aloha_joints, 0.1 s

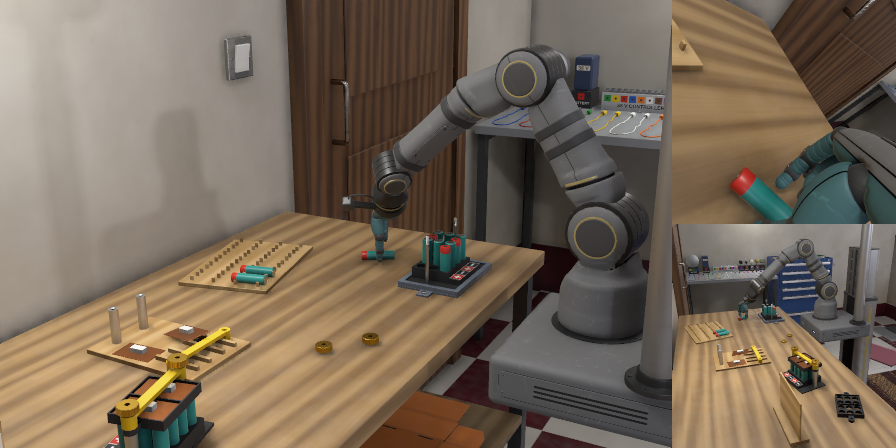R joints 5 23 1 109 -55 36 100, 518 -112 17, 5 3 -100, 49 -87 0, 19, tips 12 17 104, 13 62 105, 5 37 59. Torso joints 461. Base. Camera -227 1263 573, 50 -81 -30, -86 -52 -3
[0.088, 0.410, 0.010, 1.903, -0.961, 0.626, 1.746, 0.24, 0.012, 0.017, 0.104, 0.013, 0.062, 0.105, 0.005, 0.037, 0.059, 0.461, 0.000, 0.000, 0.000]

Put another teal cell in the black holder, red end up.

[0.075, 0.484, 0.042, 1.773, -0.897, 0.819, 1.600, 0.25, 0.012, 0.016, 0.104, 0.013, 0.062, 0.105, 0.005, 0.037, 0.062, 0.461, 0.000, 0.000, 0.000]
